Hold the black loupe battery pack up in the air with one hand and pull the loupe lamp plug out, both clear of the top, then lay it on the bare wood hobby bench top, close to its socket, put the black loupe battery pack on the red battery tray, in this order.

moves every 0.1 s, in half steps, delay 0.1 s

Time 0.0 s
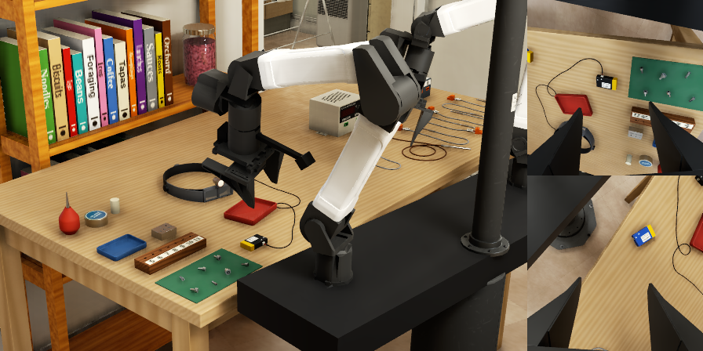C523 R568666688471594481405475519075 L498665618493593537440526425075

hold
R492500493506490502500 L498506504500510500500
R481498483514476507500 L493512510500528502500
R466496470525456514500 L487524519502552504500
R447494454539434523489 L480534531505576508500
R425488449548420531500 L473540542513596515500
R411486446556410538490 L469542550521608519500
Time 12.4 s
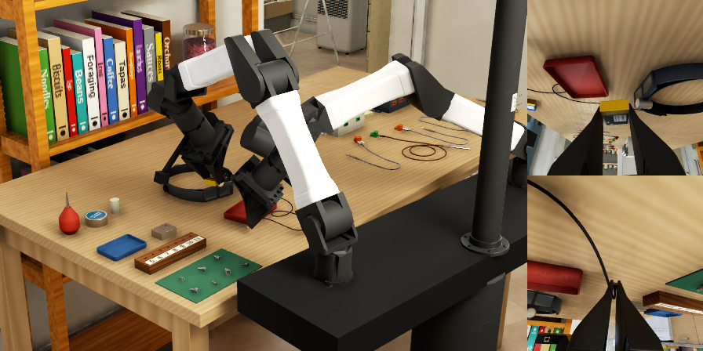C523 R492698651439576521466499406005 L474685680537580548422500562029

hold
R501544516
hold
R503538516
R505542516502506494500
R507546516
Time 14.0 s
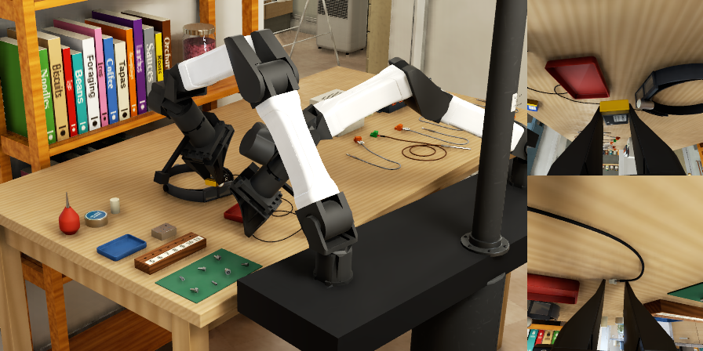C523 R491701651439576521466499406022 L474685680538580547422500563029

R559392490502502498500
R583368487 L500508504500504504500
R601360481500500506500 L520506499505504510500
R610368473 L544506495513504517500
R604396475497500510500 L573514487519506523500
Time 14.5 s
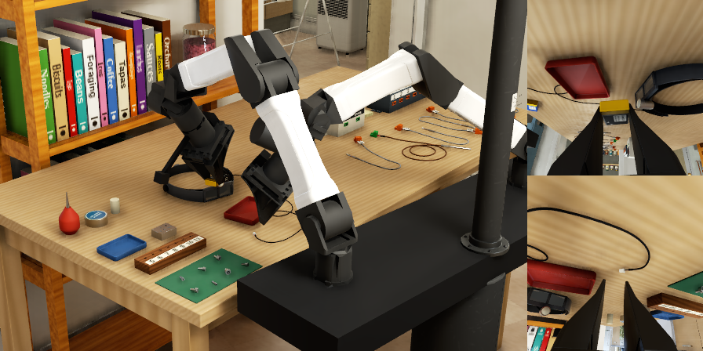C523 R500691651442578522466502406022 L474685680537580547422499563029

R589426482 L589506490524508528500
R561456492 L576494507530506530500
L553492519534504530500
R510480499 L525494524
hold
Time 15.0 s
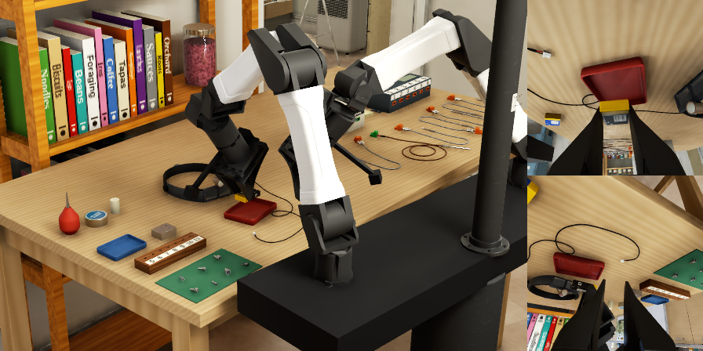C523 R517679648441578521468501405022 L491690674534580549427490568029

hold
hold
L494510524502500502500
L501536522490504495500
L503554522485504491500
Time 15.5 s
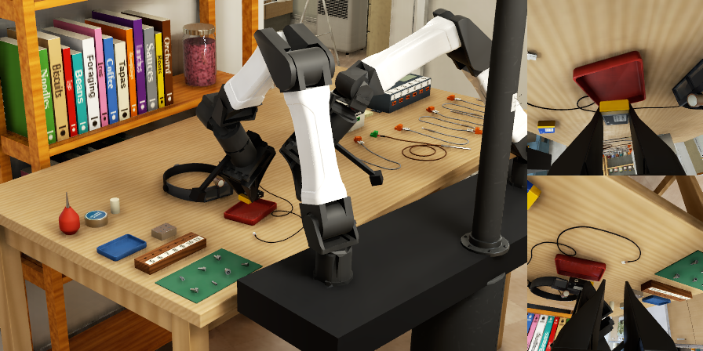C523 R517679648441578521467501406022 L492691676530578555428481566029

L503562522483504489500
L505558510485504491500
L508544501486502493500
L506526502
L504514506496502498500
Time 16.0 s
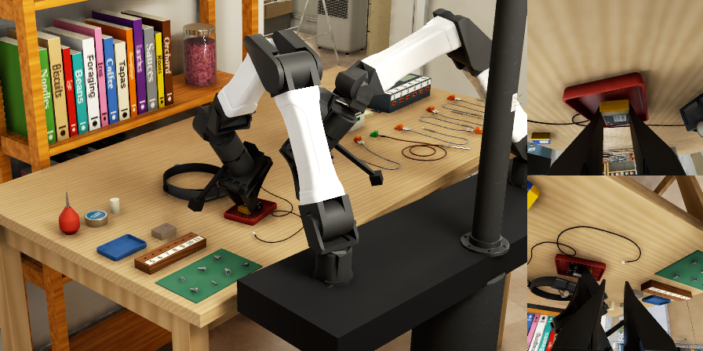C523 R517679648441578521467501406022 L492701678534581548428490568029

hold
hold
L502502504498500500500
L500496504502500500514
hold
L500496504
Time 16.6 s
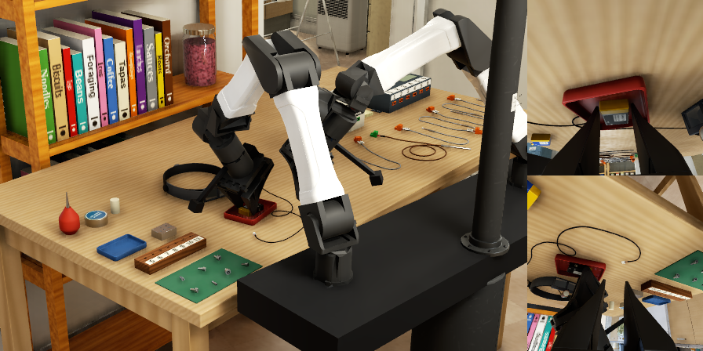C523 R517679648441578521467501406022 L492701679535581548428490568042

hold
L500492502
L496472498
L493446490
L485414479
L476380468
L460358463
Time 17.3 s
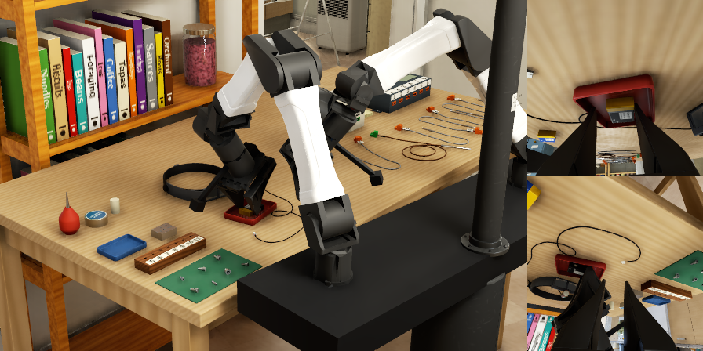C523 R517679648441578521467501406022 L492698676536581546427493568043

L453356455
L461374447504504500500
L474402444
L491434453
hold
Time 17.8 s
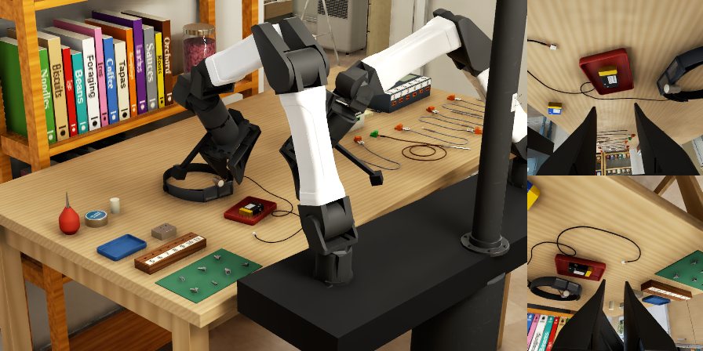C523 R517679648441578521467501406022 L483678669532581549426488566043

L507470482500506496500
hold
L502472502
hold
hold
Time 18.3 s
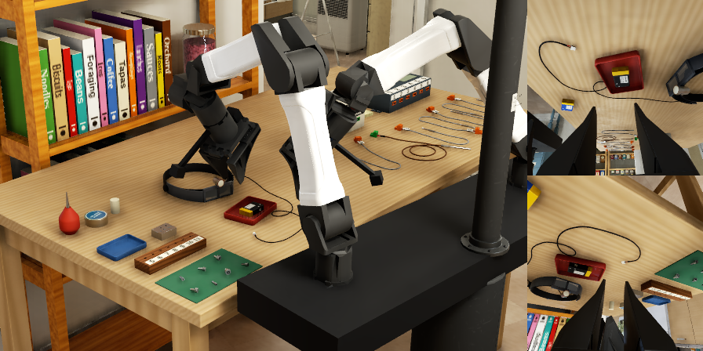C523 R517679648441578521467501406022 L484677665535582545427494568043

hold
hold
hold
hold
hold
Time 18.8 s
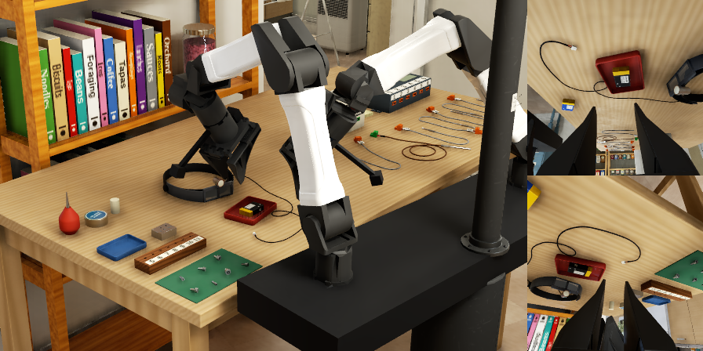C523 R517679648441578521467501406022 L484677665536582545427494568043

hold
hold
hold
hold
hold
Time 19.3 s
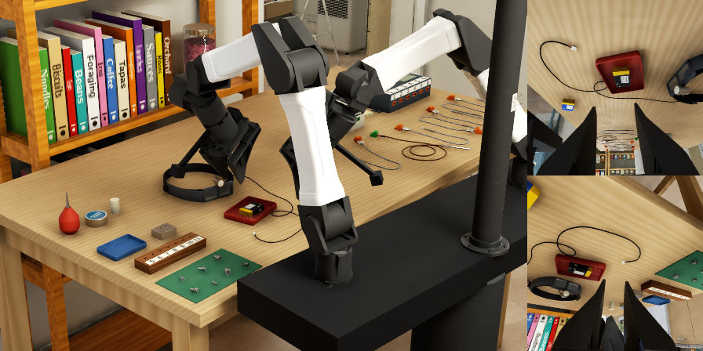C523 R517679648441578521467501406022 L484677665536582545427494568043

done
